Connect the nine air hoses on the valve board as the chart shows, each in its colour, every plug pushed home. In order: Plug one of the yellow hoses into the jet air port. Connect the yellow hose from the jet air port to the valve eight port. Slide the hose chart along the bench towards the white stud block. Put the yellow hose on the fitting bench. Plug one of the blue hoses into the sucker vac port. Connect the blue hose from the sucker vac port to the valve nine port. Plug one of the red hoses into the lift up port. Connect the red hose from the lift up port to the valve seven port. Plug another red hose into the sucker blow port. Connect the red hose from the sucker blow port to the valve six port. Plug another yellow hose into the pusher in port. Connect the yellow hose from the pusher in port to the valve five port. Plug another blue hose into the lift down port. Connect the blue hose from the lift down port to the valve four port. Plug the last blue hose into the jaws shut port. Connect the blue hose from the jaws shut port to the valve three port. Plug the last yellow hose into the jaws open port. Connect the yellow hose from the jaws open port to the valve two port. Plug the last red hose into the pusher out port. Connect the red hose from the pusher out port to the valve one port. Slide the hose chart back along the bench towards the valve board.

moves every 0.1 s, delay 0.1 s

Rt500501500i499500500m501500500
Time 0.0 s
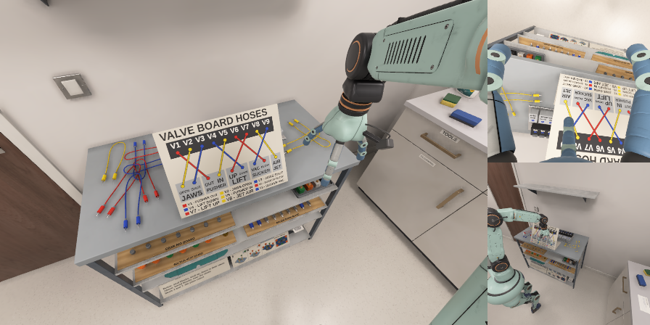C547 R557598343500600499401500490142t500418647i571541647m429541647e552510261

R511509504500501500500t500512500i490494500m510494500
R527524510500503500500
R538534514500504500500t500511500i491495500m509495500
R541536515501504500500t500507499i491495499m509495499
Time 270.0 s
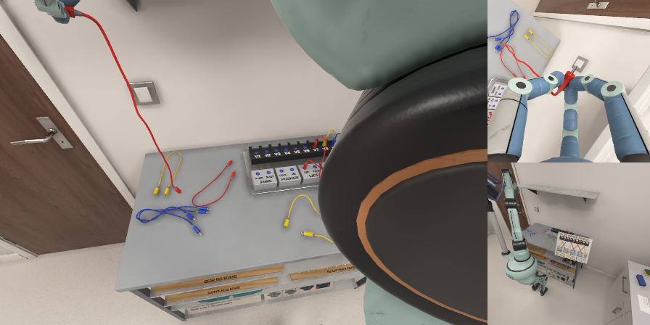C547 R442514333457581540481448584006t500485647i505507644m494507644e524515265

hold
hold
hold
hold
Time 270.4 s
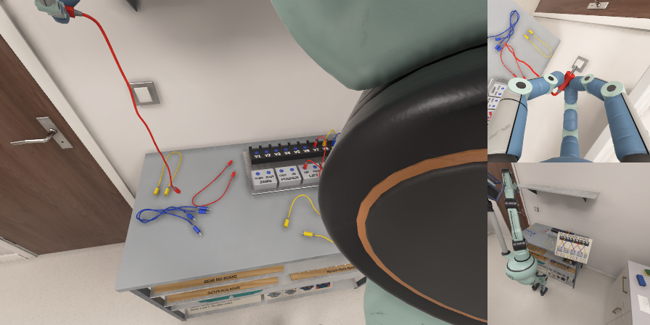C547 R442514333457581540481448584006t500485647i505507644m494507644e524515265

hold
hold
hold
hold
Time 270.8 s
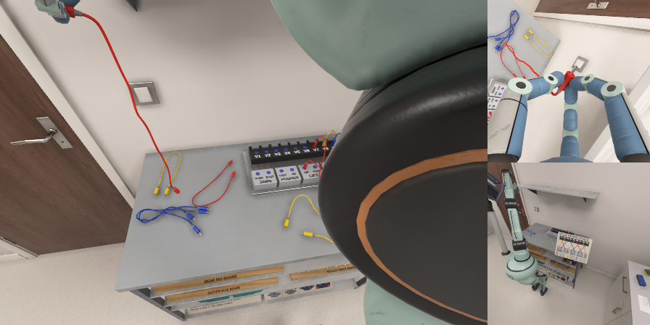C547 R442514333457581540481448584006t500485647i505507644m494507644e524515265

hold
hold
R513513502497502497500
R527526504493503493500
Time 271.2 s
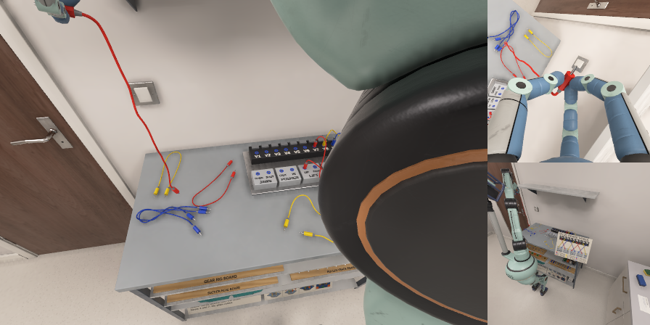C547 R442514333457581540481448584006t500485647i505507644m494507644e524515265

R534531505491503492500
R534531505490504492500
R532531505491504491500
R531531505491504491500
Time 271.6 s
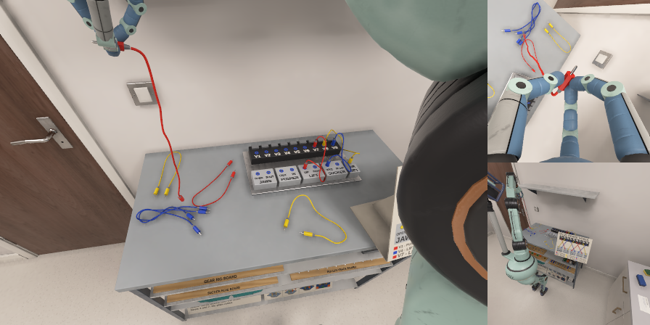C547 R455527334468589532480461590006t500485647i505507644m494507644e532512263

R532531504491504491500
R533532505491504491500
R532531505491504491500
R531531505491504491500
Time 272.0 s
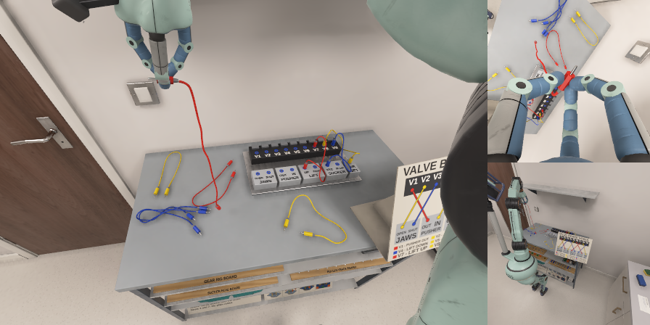C547 R470541336481596521482476595006t500485647i505507644m494507644e537511262

R532532505491504491500
R532532505491503492500
R532536507495502494500
R531541509499502496500
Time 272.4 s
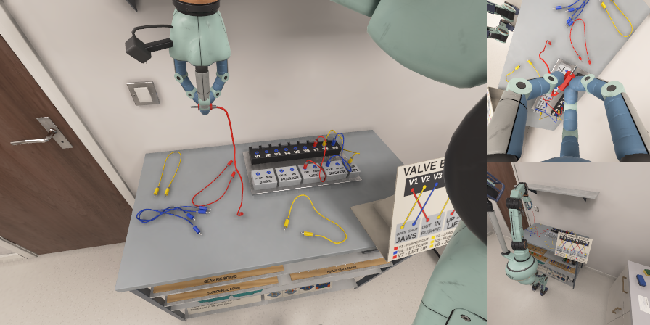C547 R484555338493599508485491598006t500485647i505507644m494507644e539512264

R530545509
R529545509501500498500
R527546510502500498500
R524547510
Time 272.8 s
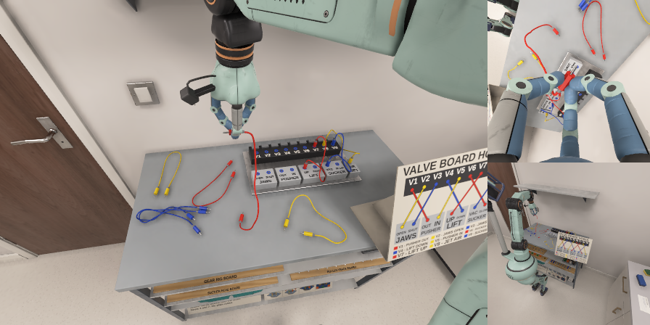C547 R497574341497600507486492599006t500485647i505507644m494507644e543510261

R522549510501500498500
R521549511501500498500
R519550511
R517550511501500499500
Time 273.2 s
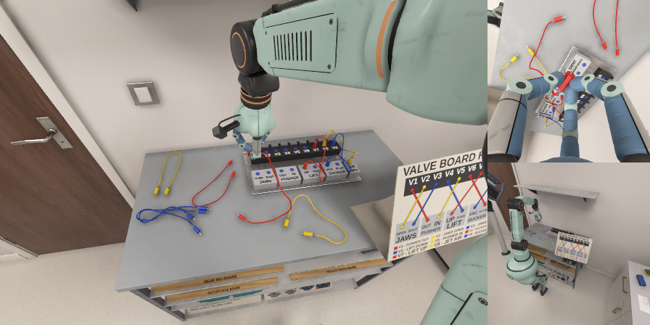C547 R508595346499600509486491599006t500485647i505507644m494507644e544511264

R517550513501500498500
R517549516
R514548522501500499500
R512545527
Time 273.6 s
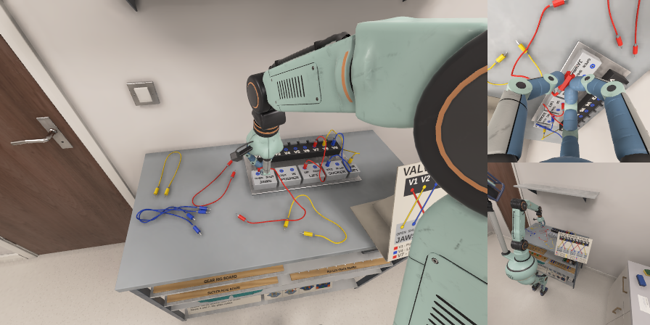C547 R515617351501600509486491599006t500485647i505507644m494507644e542515273

R509544531501500499500
R505544530
R503548522501500499500
R501548512
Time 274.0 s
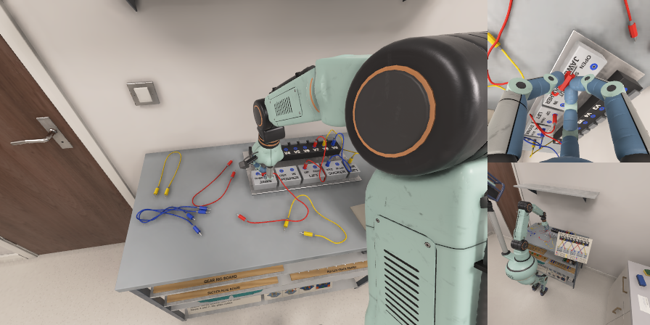C547 R519636363502600509485491599006t500485647i505507644m494507644e539524289

R500531505
hold
hold
hold
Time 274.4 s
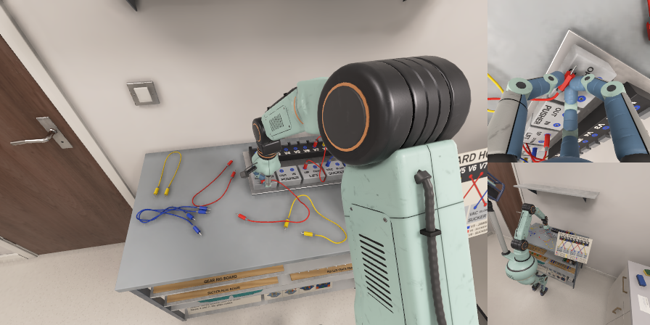C547 R520650367503599510485491598006t500485647i505507644m494507644e537531297

hold
hold
hold
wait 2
R500500501500501501500t500515492i489490492m511490492
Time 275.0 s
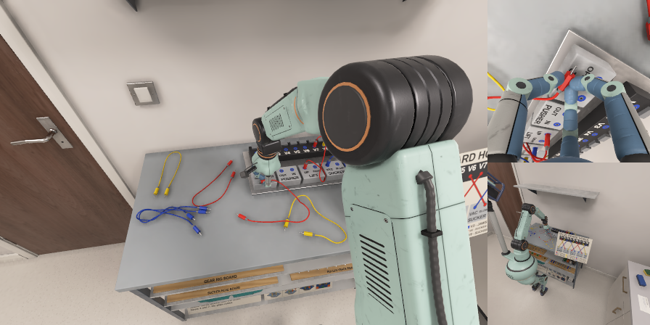C547 R520650367503599510485490598006t500485647i505507644m494507644e537531297

R500501502t500508496i497495497m503495497
R500501502501501501500t500499499i507500502m493500502
R500501500502500502500t500496500i511503503m489502503
R501500498506498509500t500496500
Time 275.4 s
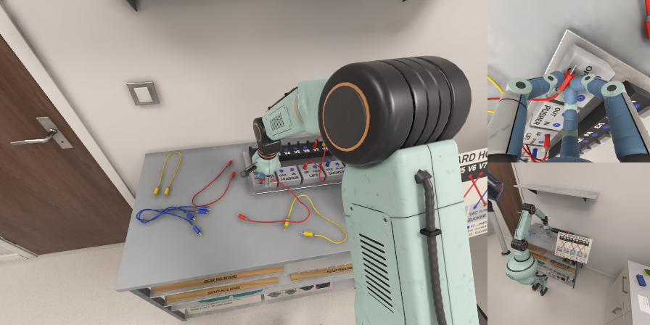C547 R520650367502599511487490599008t500484647i506507644m493507644e537531297

R502501497511497517500t500497500i509502502m491502502
R504500497513496519500m494502501
R505500498511496515500i501500500m498501500
R504500499509496513500t500501500m501500500
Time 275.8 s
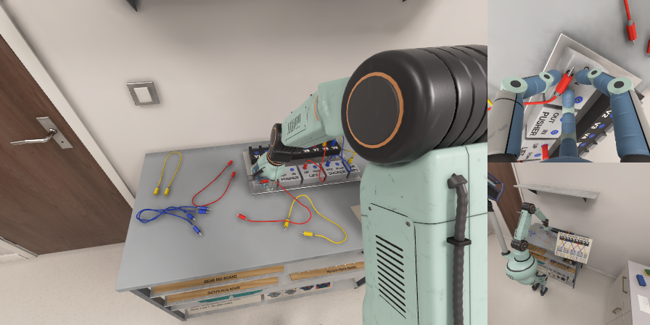C547 R519650367481595523486474596024t500480647i517510647m482509647e542527293

R503501499508496513500
R504501499509494515500
R504502499510492518500
R503502500512490519500m500499500
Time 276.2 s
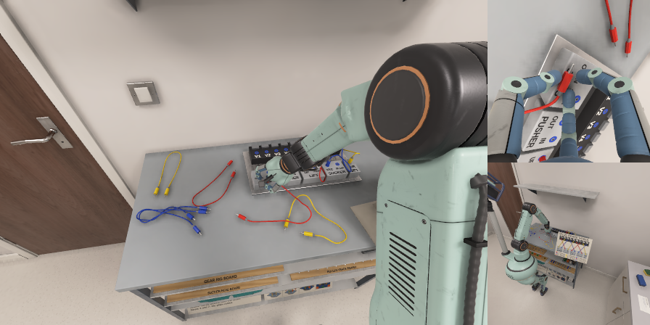C547 R521650366461586533487460591023t500481647i517510647m484510647e548526293

R503503500514488521500
R504504500515486523500
R504504499515483523500
R503505498515481522500
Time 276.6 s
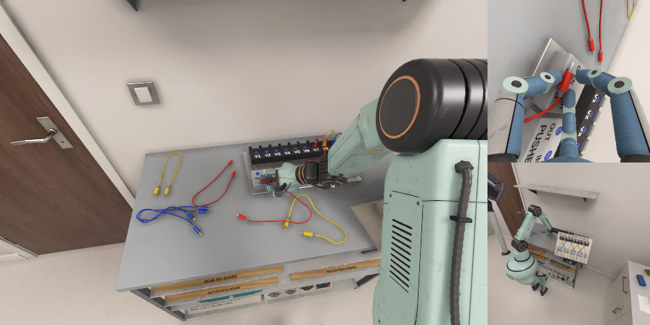C547 R521651366432563539488439579022t500481647i517510647m484510646e557534302

R503505498514480521500
R503506498513481519500
R502504498508487513500
R500502498
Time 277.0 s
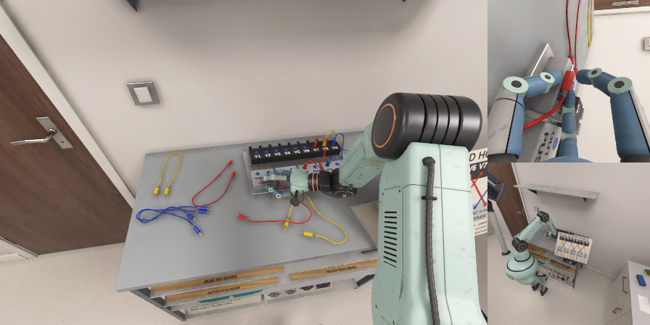C547 R522651365409532527490421561022t500481647i517510647m484509647e568552314

Rm499499500
hold
hold
hold
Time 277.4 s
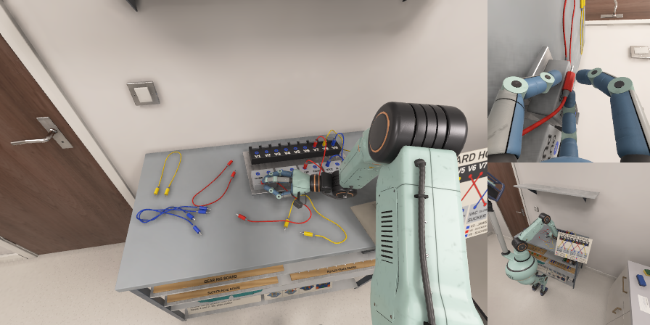C547 R522652365407527523491419558022t500481647i517510647m484510647e569555316

Rm499499500
Rt500505500i496498500m504497500
hold
Rt500505500i496498500
Rt500505500i495497500m505496500
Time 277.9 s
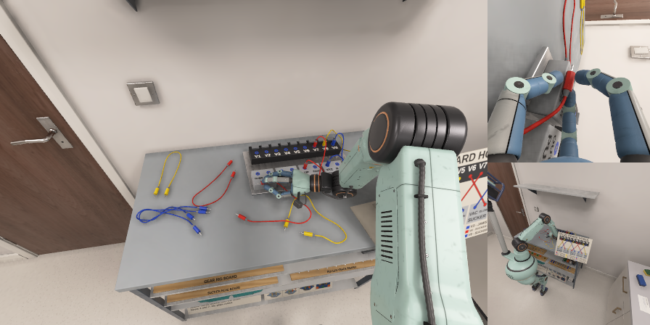C547 R522652365407527523491419558017t500485647i515508647m486509647e569555316

Rt500501500
Ri495497500m501499500
Rt500505498i495497497m505496497
Rt500511495i489494493m511493493
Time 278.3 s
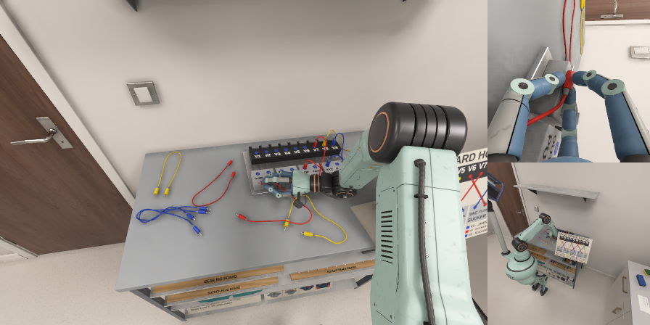C547 R522652364407527523491419558012t500486647i512507648m488508648e569555316

Rt500514493i485491490m515490490
Rt500513494
Rt500509496i490494494m510493494
Rm510493495
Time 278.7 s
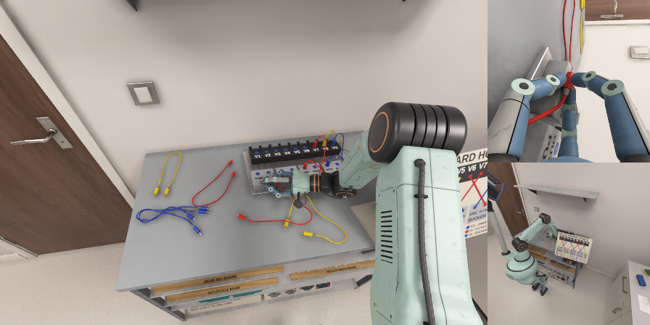C547 R522652364407527523491419558008t500488647i510507646m490507646e569555316

hold
hold
hold
R505478497492494496500
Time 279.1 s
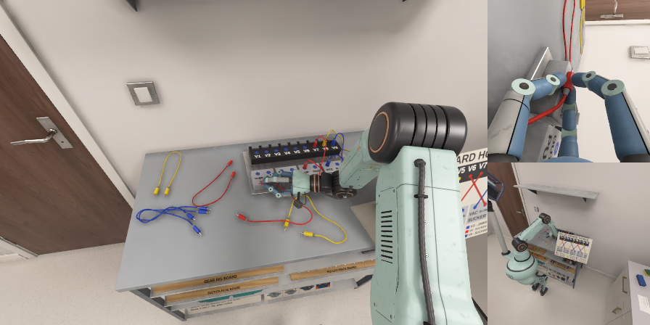C547 R522652364407527523491419558009t500488647i510507646m490507647e569555316

R513457495483488492500
R526454497478486486500
R538464502476487480500t500511495i489492493m512492493
R547474505476489475500t500512494i487492492m513491492
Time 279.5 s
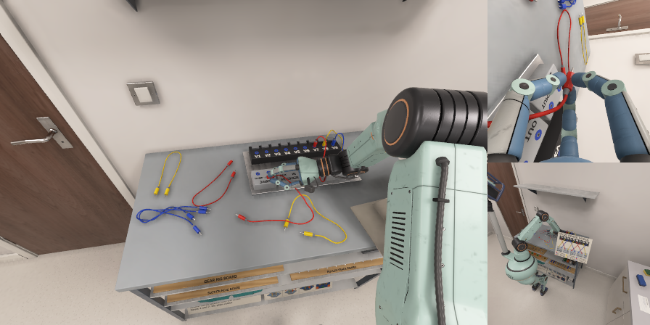C547 R528639363408540504474435571009t500488647i510507646m490507647e569545310

R551482504478493472500i486491492m514491491
R553489502482497469500
R553493501486500466500
R551496501490503465500
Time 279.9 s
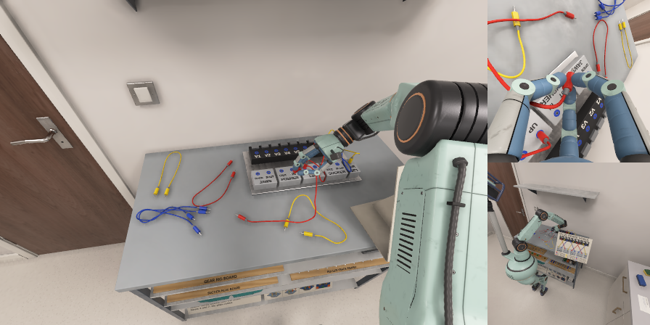C547 R550631363431569477448476582008t500488647i510507647m490507646e570542307

R550498501494505464500
R549502503498507465500
R547507507503510465500
R543513512507511465500
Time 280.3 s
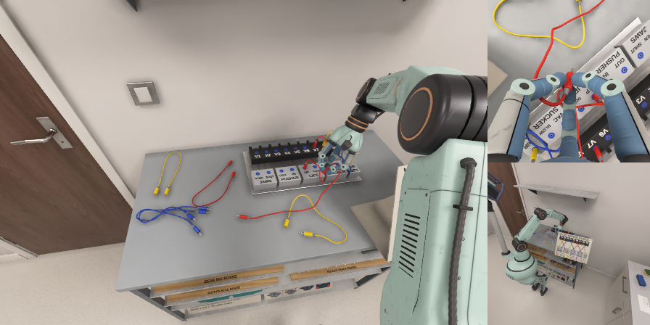C547 R573631363471592473451510587008t500488647i510507647m490507646e568538304

R539517517510512466500
R529515527514513469500
R519513537517512472500
R509514545514508479500
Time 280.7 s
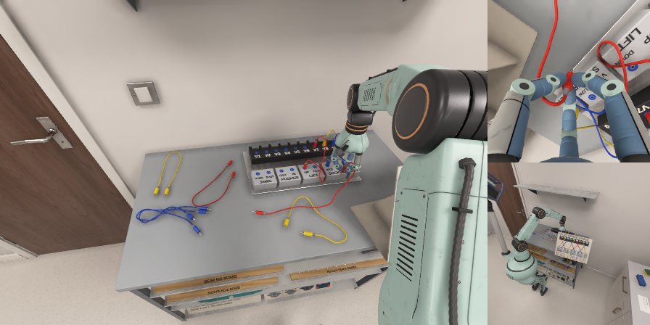C547 R590638371513598487475516596008t500488647i510507647m490507646e564537304

R502514546510505488500
R500510530505502494500
R500504511
hold
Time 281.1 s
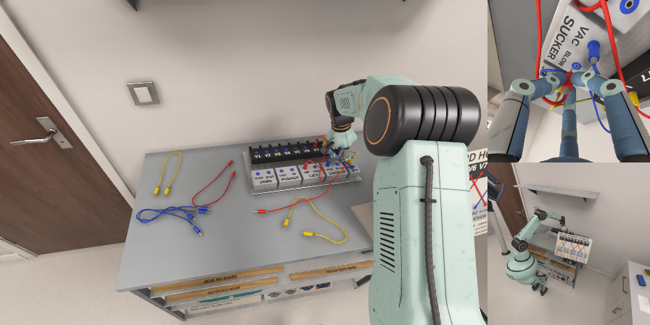C547 R593643388533594498486507599008t500488647i511505647m490507646e561545311

hold
hold
hold
hold
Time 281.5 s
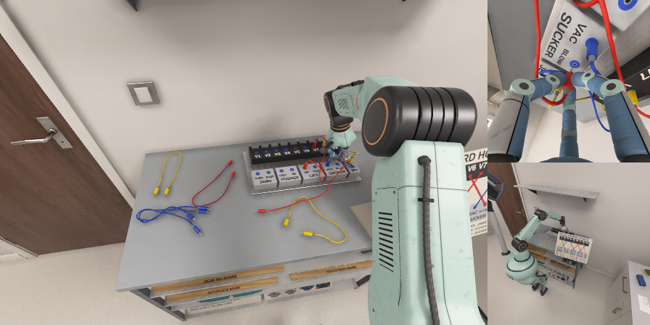C547 R593643388533594499486506599008t500488647i510506647m490507646e561545311

R500504502501501502500
R500506503502500504500
R501506502501500503500
R501505501
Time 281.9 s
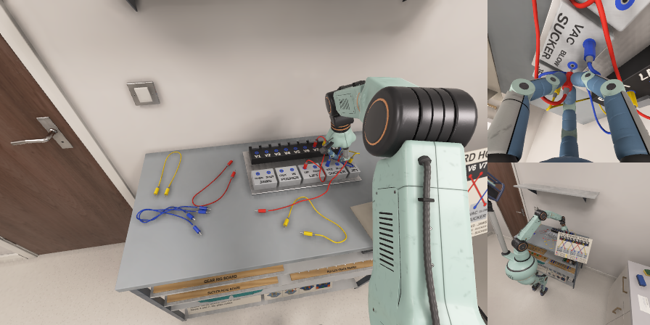C547 R593644389531595500486504599008t500488647i510506647m490507646e561546311

R500505501
R500505501
R500505500
R500506500
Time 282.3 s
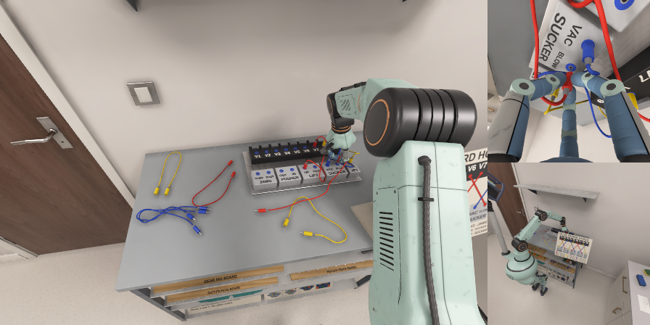C547 R593646389530596501486504599008t500488647i510506647m490507646e562547312

hold
R499504501
hold
hold
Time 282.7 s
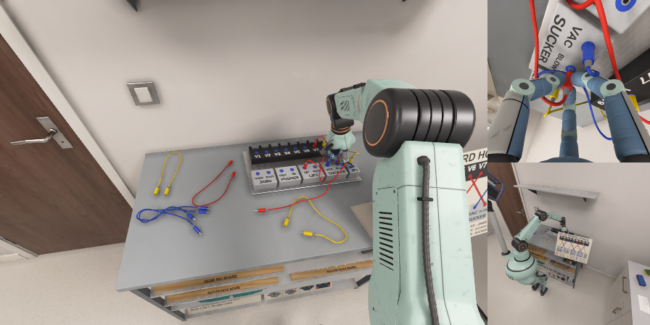C547 R593646389530596501486504599008t500488647i510506647m490507646e562547312

Rt500515492i484491489m516490490
R500504500t500522487i475486481m524485482
R500506500t500524485i473484478m527483479
R500509501
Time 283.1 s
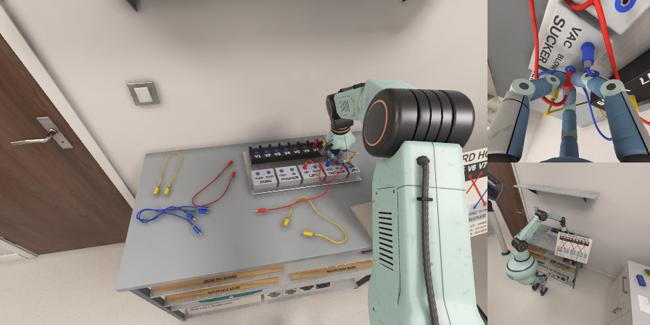C547 R593646389530596501486504599007t500488647i510506646m491507646e562547312

R500511501
R500512501m527483479
R500513501
R500515501
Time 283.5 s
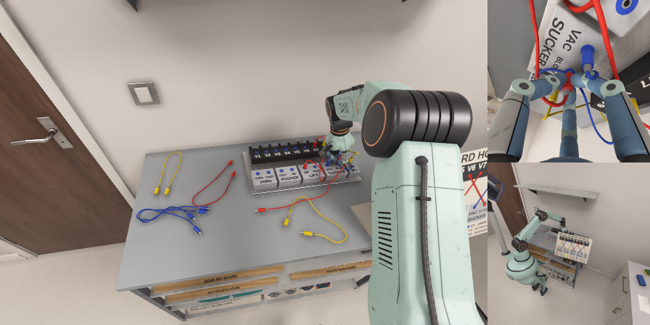C547 R593648389530595501486504599007t500489646i509506646m491507646e562548313

hold
hold
R501507501
R501504501
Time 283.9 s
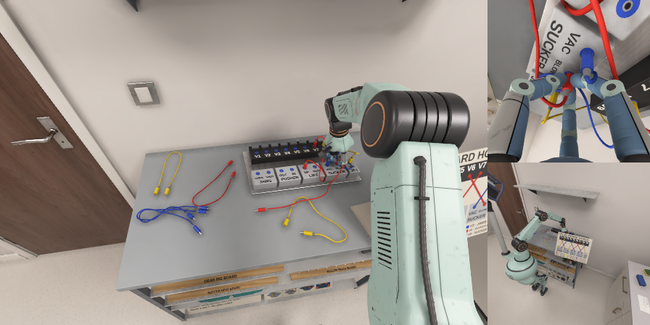C547 R593649389530595501486503599006t500488646i509506646m491507646e562548314

R501503501
hold
R500504501
hold
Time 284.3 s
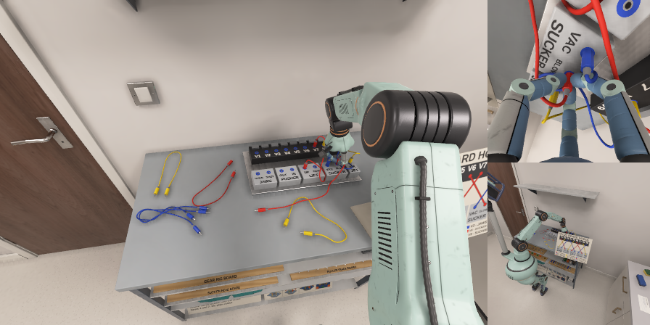C547 R593649389530596500486504599006t500488646i509506646m491507646e562548313

hold
R500503501t500523486m526484479
Rt500513491i484490487m517489487
R500502501t500494498i503501497m497500497
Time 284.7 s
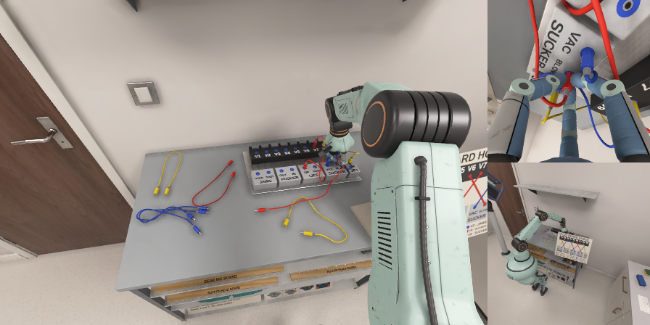C547 R593649389530596500486504599007t500488646i509506646m491507646e562548313

R500501501t500481501i518510501m482509501
R500496501t500479501i520512501m479511501
R500490500t500481501i522513503m481511502
R500483500t500487500i518510501m491505501
